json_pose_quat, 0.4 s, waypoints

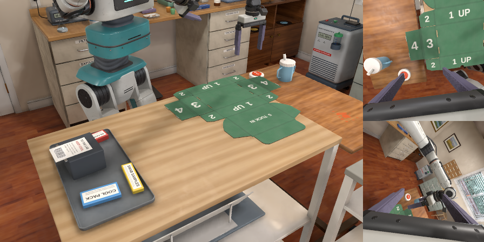R 375 228 357, 9 92 -38, 64 24 73, 128. L 500 392 144, 0 0 -100, -38 -92 0, 128. Base. Camera 1142 -991 695, -51 67 -54, 80 60 -1
{"right": {"position": [0.375, 0.228, 0.357], "rotation": [0.157, -0.309, -0.771, -0.534], "gripper": 0.128}, "left": {"position": [0.500, 0.392, 0.144], "rotation": [0.002, 0.981, -0.194, -0.001], "gripper": 0.128}, "base": [0.000, 0.000, 0.000]}

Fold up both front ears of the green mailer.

{"right": {"position": [0.411, 0.195, 0.284], "rotation": [0.226, -0.672, -0.590, -0.386]}}
